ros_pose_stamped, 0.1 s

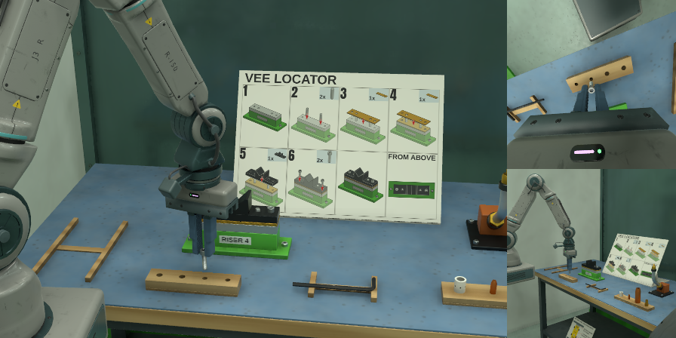R 341 -254 81, 0 0 -100, 34 94 0, 12. Base. Camera -792 -426 716, 92 7 -40, 7 -100 -1
pose: {position: {x: 0.3414, y: -0.2537, z: 0.0807}, orientation: {x: 0.175, y: 0.985, z: 0.001, w: 0.000}}
gripper: {position: 0.0120}
base: {forward: 0.0000, left: 0.0000, turn_left: 0.000}

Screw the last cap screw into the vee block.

pose: {position: {x: 0.3527, y: -0.2521, z: 0.1086}, orientation: {x: 0.040, y: 0.999, z: 0.001, w: 0.000}}
gripper: {position: 0.0000}
